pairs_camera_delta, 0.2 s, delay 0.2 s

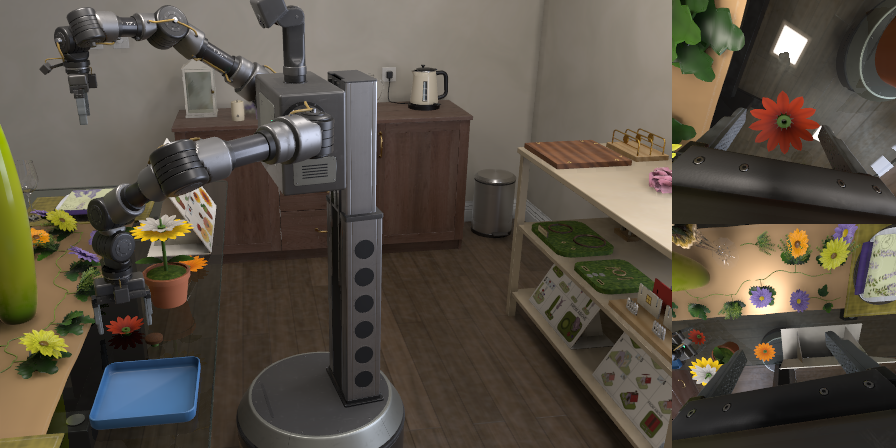R -704 -303 1872, 1 93 37, -28 -35 89, 110. L -508 240 1608, 1 93 37, 92 -15 35, 101. Base. Camera 833, -1 -93 -37

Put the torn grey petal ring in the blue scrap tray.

R: position x=+0 y=+0 z=+0 | L: position x=+0 y=-9 z=-4 grip=+3 | base forward=+0 left=+0 turn_left=+0.0
